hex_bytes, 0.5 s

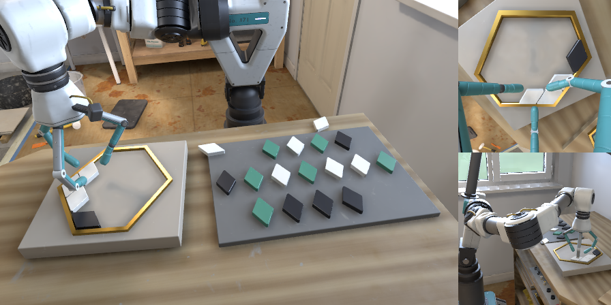R -289 419 450, 0 100 0, -83 0 -55, 49, tips 0 -30 168, 28 16 169, -27 15 168. Base. Camera 458, -3 63 77, 100 5 0

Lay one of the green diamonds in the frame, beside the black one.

C3C4517D68168007A5B868008008007F4801801800800800800800800
